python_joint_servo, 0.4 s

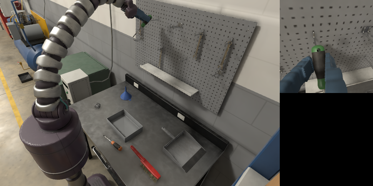R joints -47 13 13 5 -56 22 -157, 808 127 774, 81 -24 -53, -15 -97 21, 30. Torso joints 480. Camera -38 -758 1083, 52 59 -62, 76 -65 2
arm.servo_j([-0.826, 0.227, 0.225, 0.096, -0.975, 0.387, -2.744])
arm.gripper.move(0.030)
torso.move(0.480)

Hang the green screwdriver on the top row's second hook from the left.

arm.servo_j([-0.822, 0.230, 0.227, 0.099, -0.975, 0.381, -2.734])
arm.gripper.move(0.000)
